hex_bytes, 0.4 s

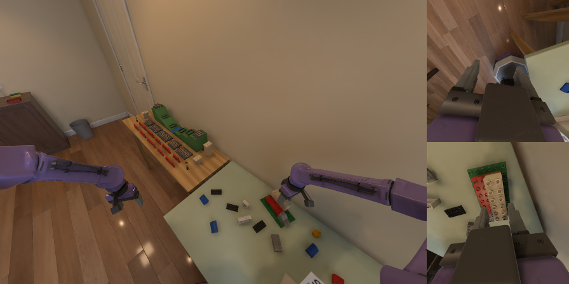R 351 672 347, 0 100 0, 91 0 41, 41. L -369 628 301, 0 100 0, 98 0 20, 73. Base. Camera 770, 0 65 76, 100 0 0

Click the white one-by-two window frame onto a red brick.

9E341883C80681D5CF8EF80080080080080080037E800800800
